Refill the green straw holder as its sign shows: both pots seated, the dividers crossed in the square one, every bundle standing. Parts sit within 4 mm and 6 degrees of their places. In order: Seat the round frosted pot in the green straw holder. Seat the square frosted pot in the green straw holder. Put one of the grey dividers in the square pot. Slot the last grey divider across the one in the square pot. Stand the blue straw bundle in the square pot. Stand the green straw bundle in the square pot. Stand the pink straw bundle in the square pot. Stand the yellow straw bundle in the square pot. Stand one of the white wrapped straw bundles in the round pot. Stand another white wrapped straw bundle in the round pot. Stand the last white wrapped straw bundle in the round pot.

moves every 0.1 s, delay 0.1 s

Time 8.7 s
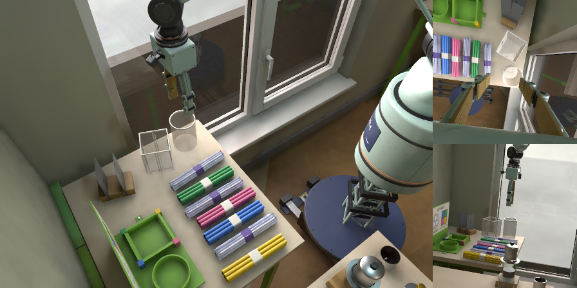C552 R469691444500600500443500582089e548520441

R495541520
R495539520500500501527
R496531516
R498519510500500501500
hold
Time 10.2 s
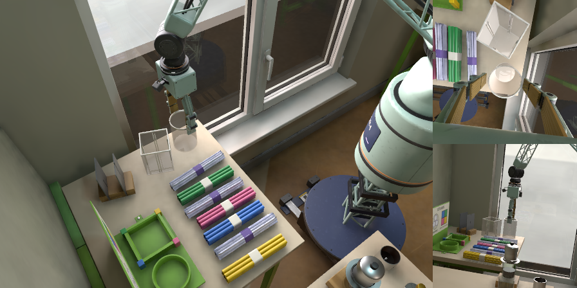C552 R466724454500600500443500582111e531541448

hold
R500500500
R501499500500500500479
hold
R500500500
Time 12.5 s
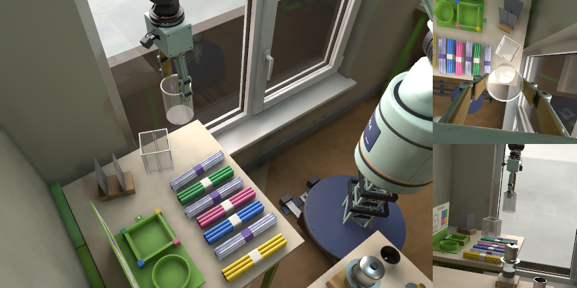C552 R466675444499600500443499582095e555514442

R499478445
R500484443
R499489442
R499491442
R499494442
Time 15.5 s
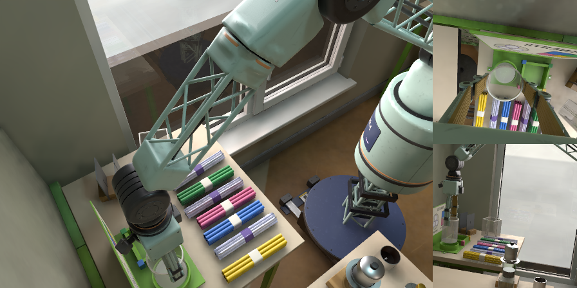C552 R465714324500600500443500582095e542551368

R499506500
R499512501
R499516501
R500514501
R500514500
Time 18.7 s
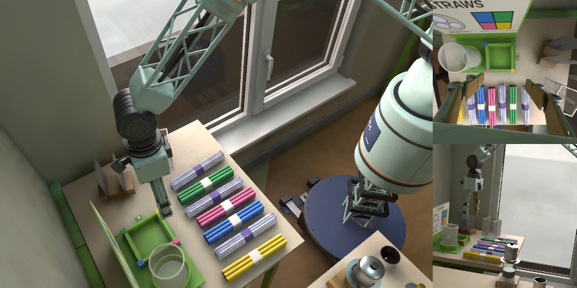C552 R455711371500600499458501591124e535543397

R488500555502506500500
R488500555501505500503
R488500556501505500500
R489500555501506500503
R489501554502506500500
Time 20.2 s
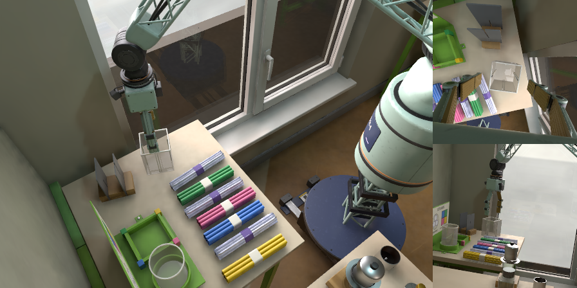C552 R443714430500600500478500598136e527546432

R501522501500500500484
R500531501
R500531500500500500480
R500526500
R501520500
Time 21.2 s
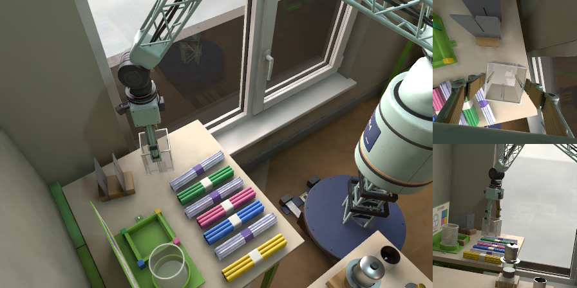C552 R443730430500600500478500598116e520556432

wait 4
R500500500500500500492
hold
hold
R500488499
R500475496500498500500
R500464484500496500500
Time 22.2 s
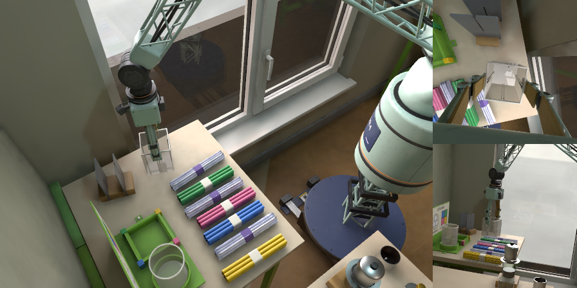C552 R443729430500600500478500598101e521555432

R500464470500494500500
R501472457501493499500
R502480450500493499500
R501490446500493500500
R501494445499493500500
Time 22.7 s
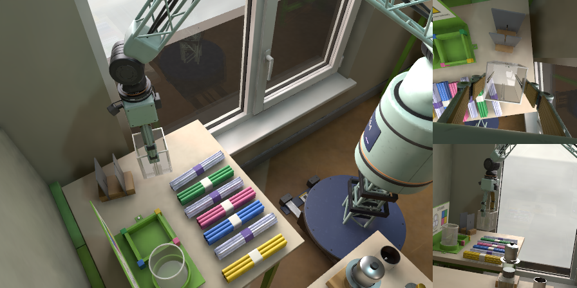C552 R443713414500600501468499595101e527546422

R501496445499493500500
R502499445499493500500
R502500445499492500500
R501500444499492500500
R501502445499493500500
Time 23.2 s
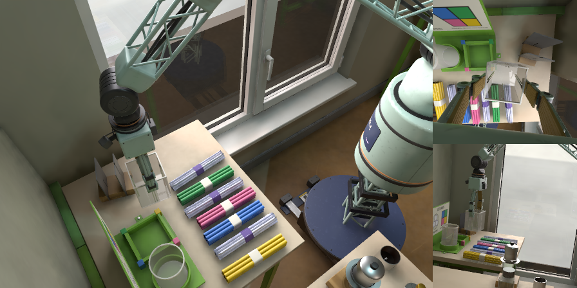C552 R444712386500600501456499590101e529548405

R501502446499493500500
R502504448498493501500
R502507453498494501500
R501511466499496501500
R500511480499497500500
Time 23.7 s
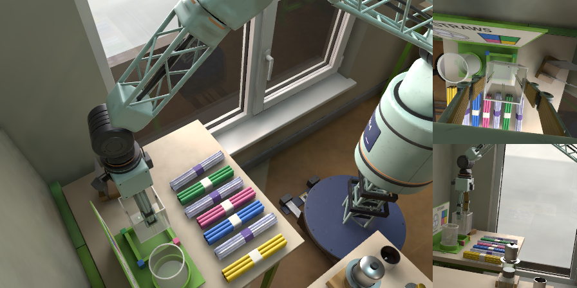C552 R445714359500600501446499584101e530554389

R500507492
hold
hold
hold
R500506500
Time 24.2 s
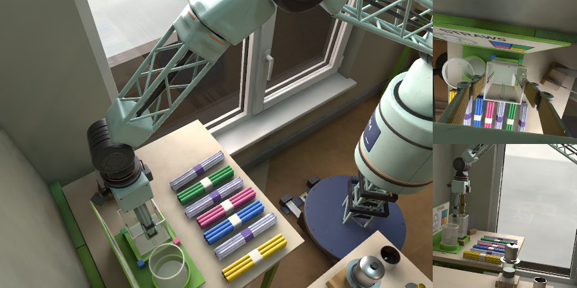C552 R445717353500600500443500582101e530557385

R500512499
R500515499
R500513499
R500514500
R500517500
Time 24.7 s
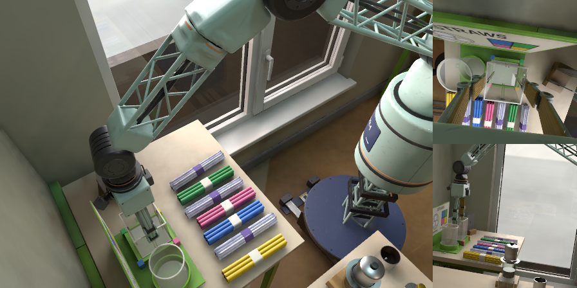C552 R445722353500600501443500582101e528560385

R500516500
R500510500
R500505500
hold
hold
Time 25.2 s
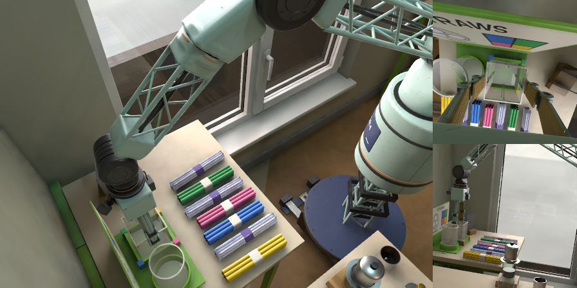C552 R445728353500600500443500582101e526564384

R500500500
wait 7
R500500500500500500513
hold
hold
hold
R500498500
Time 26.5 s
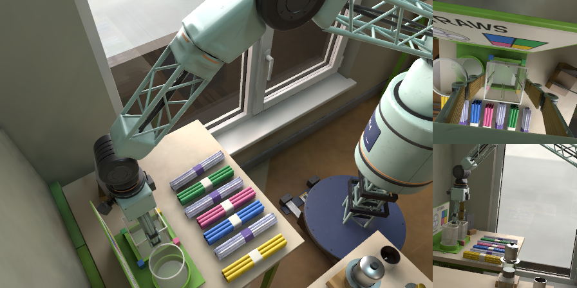C552 R445728353500600500443500582114e526564384

R500488500
R499478501500499500500
R499470501500498500500
R499471503500495499489
R494474509500490499500
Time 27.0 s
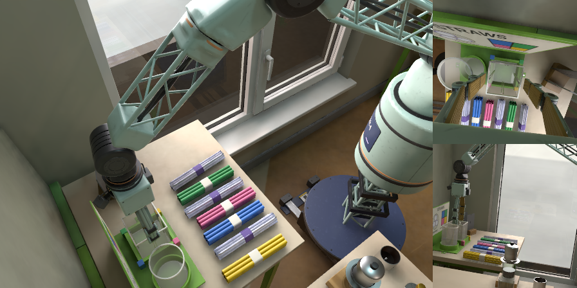C552 R445719353500600500442500581114e528559385

R489480517500485499480
R485489523500482499500
R484494526500481499491
R484497527500481499500
R483499527500482499490
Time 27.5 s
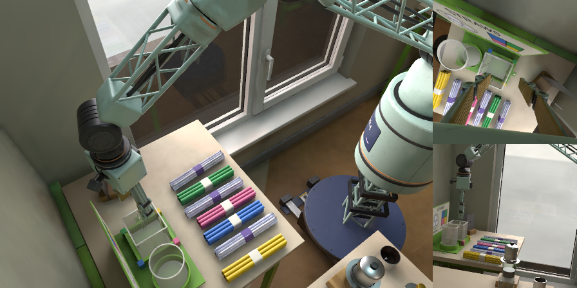C552 R438711363501600500421501561086e528556392

R483501527500482499500
R483501526500482500490
R483500527500482500500
R483499527500482501490
R483500527500482500500
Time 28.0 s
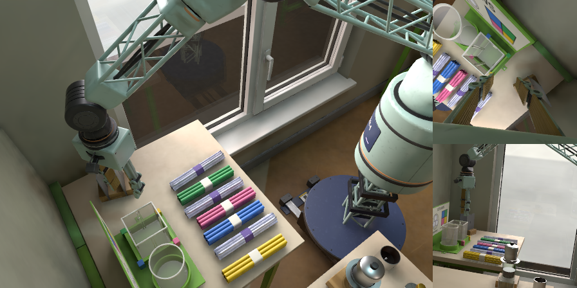C552 R430711377503600500405503532065e523560400

R483501527500482500490
R483501527500482500500
R483500527500481500490
R483499526500481501500
R484501527501482500491
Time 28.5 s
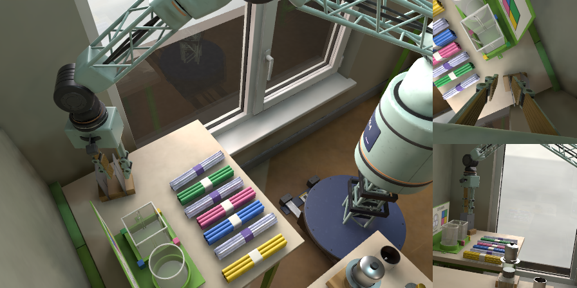C552 R421711391504600500400504498041e518566409

R484501525500483500500
R485501522500485500496
R489500518500489501500
R493500511501492501500
R497500505
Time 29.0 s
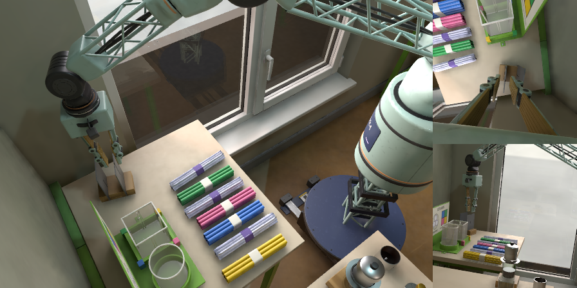C552 R414711402504600500404504472030e514572416

hold
hold
R500508501
R500517501500500500492
R501525501
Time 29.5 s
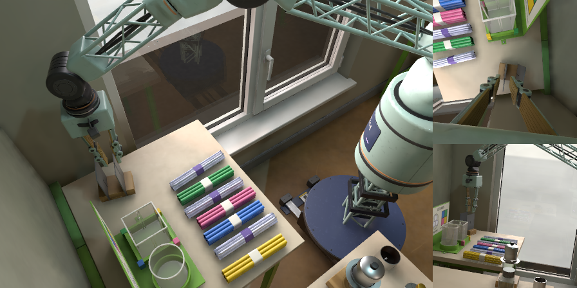C552 R414713403504600501405504470030e514572416

R501525500500500500488
R501521500
R500517500
R500509501
hold
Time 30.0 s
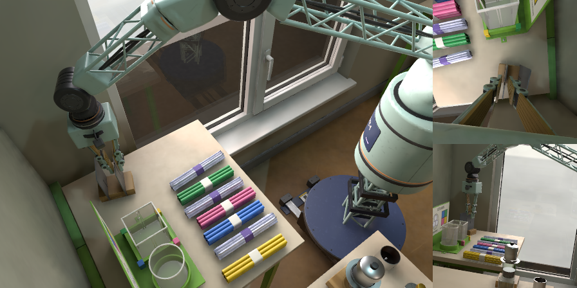C552 R414724403504600501405504470018e511579416

R500500500
R500499500500500500482
hold
hold
hold
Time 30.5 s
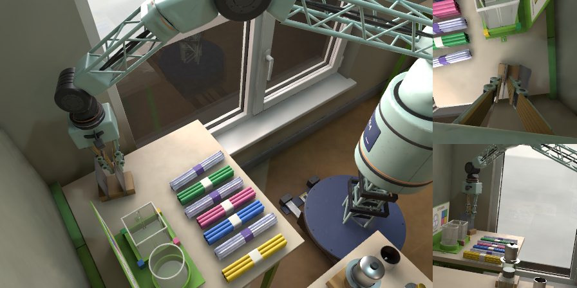C552 R414724403504600501405504470013e511579416

hold
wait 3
R500489500
R499477499
R500463499500499501500
R501458497500497500500
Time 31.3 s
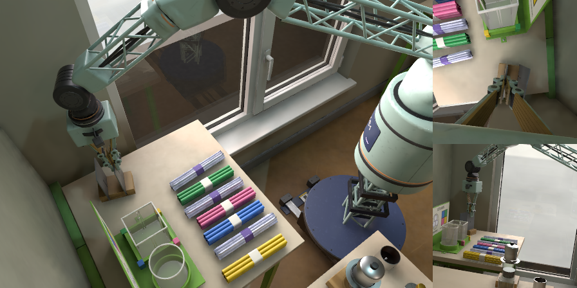C552 R414720403504600501405504470002e512577416

R505454493500495500500
R508452486500494500500
R514456477500494500500
R520463469500494499500
R524474462500494499500
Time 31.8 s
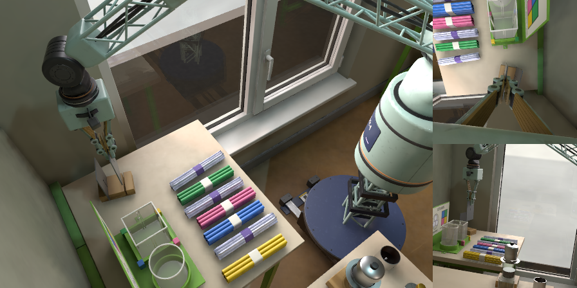C552 R417697398501600501407501462002e520560414

R526483458500494499500
R527491455499494500500
R528496454499494500500
R529498455499494499500
R528500455499494499500
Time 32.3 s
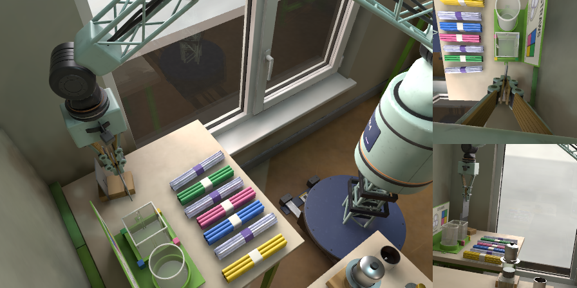C552 R432689374500600501413500452002e532546399

R527500456499495499500
R525499460499495500500
R519500470499496500500
R513501480499497499500
R505500491
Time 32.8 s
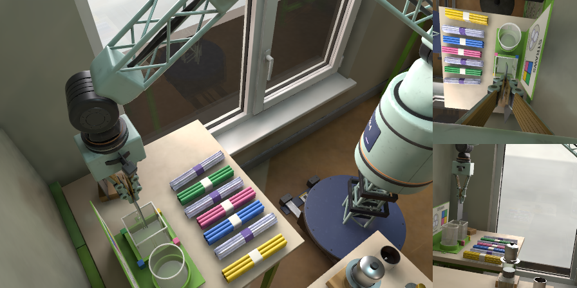C552 R443689356499600501417500445002e538542390

R501499497
hold
R500500500
hold
R500505500
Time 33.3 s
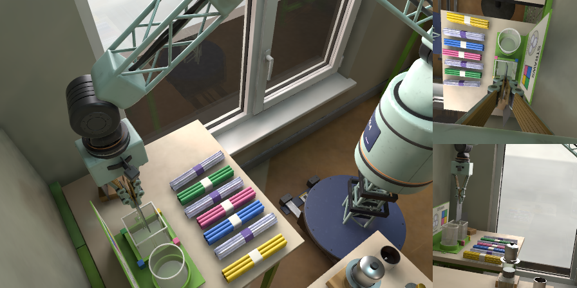C552 R445689353500600500417500444002e538542389

R500510500
R500514500
R500514500
R500515500
R500517500
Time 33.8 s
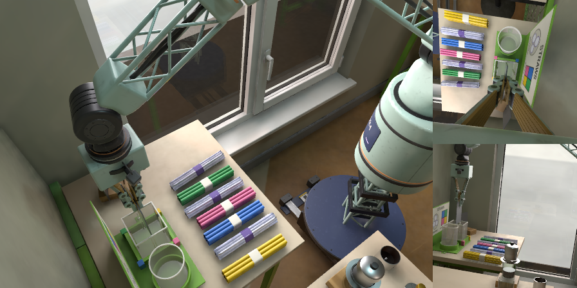C552 R445693353500600500417500444002e537544388

R500523500500500501500
R500527500
R501532500
R501532500
R500531500
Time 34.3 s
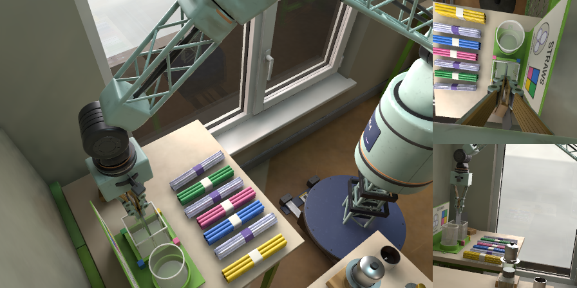C552 R445706353500600501417500444002e533551387

R500531500
R500528500
R500521500
R500516500
R500511500
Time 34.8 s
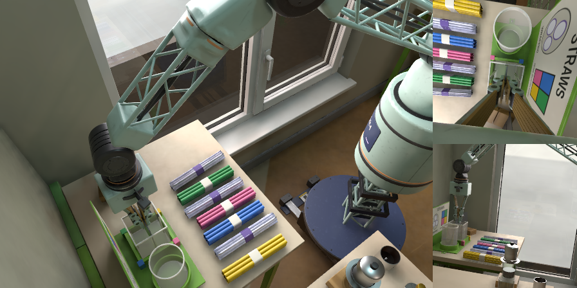C552 R445721353500600501417500444002e528559385

R500506500
hold
hold
R500501500500500500510
hold
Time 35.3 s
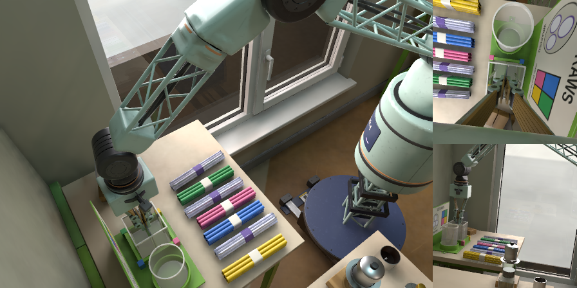C552 R445724353499600500417500444002e528561385

hold
hold
hold
hold
R500494500
R500483500
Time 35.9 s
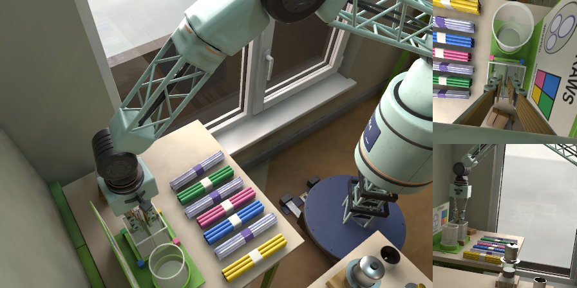C552 R445723353499600500417500444016e528560385

R499473501
R496468504500501499500
R488473513500503499503
R476484526500505499500
R467494536500506499505
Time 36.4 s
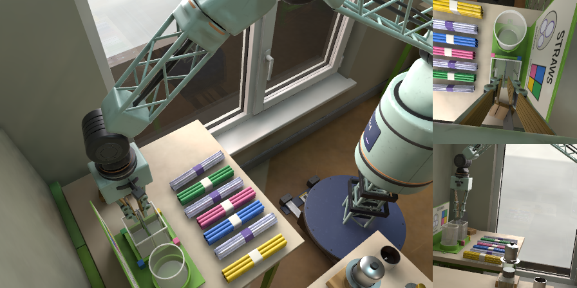C552 R442711356499600500416500446016e530554387

R462500540500506499500
R463500540501506499500
R464500539501506499500
R464501538501507500504
R463502539501507501500
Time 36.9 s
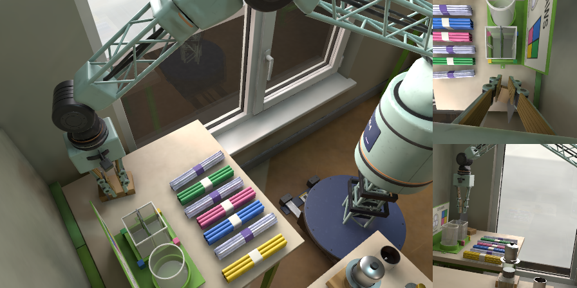C552 R423710376503600501411503455023e521564400

R463502539501506501500
R463501539500506501500
R465501537500506501504
R467501535501506501500
R472501529501505501500
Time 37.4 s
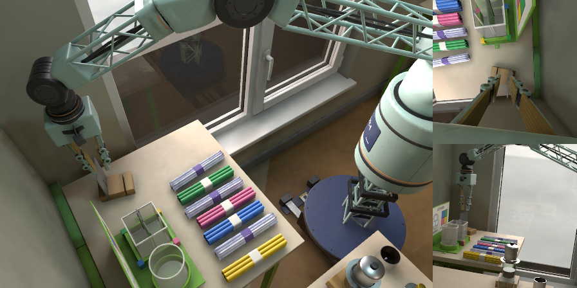C552 R405710396504600500406504466029e511581412

R480501521501503501500
R488501513501502501500
R495501505
hold
R500499499
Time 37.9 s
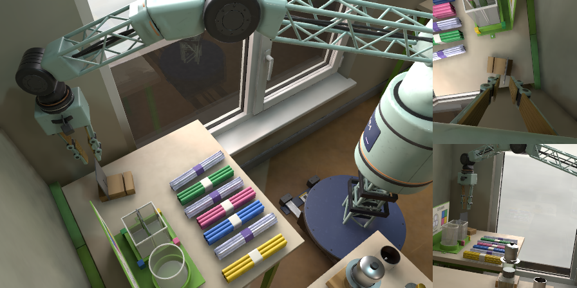C552 R397710404504600501405505470029e506593417

hold
hold
R500508501
R500516501500500500493
R500525501
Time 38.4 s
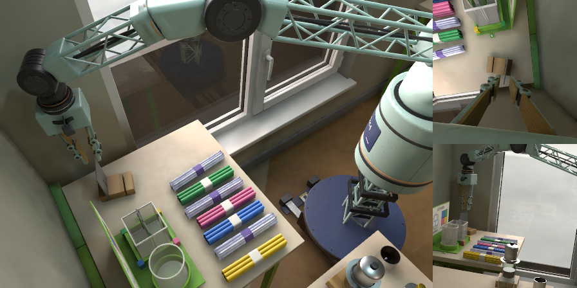C552 R397712404504600501405504470029e506592417

R501525500500500500489
R501523500
R500518500
R500508501
R500503500
